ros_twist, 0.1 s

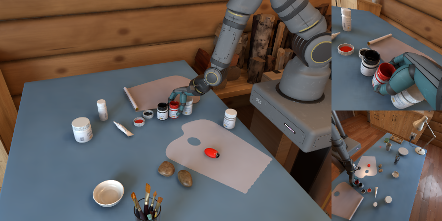R 430 -187 777, 39 11 -91, 27 -96 0, 36, tips 13 14 105, 18 63 106, 3 61 105. Camera 714 580 1346, -25 -78 -57, -95 31 0

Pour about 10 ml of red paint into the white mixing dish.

twist: {linear: {x: 0.000, y: 0.000, z: 0.000}, angular: {x: 0.00, y: 0.00, z: 0.00}}
gripper: {position: 0.019}
thumb: {thumb_x: -0.010, thumb_y: -0.035, thumb_z: 0.000}
index: {index_x: 0.000, index_y: -0.015, index_z: 0.000}
middle: {middle_x: 0.000, middle_y: 0.041, middle_z: -0.009}
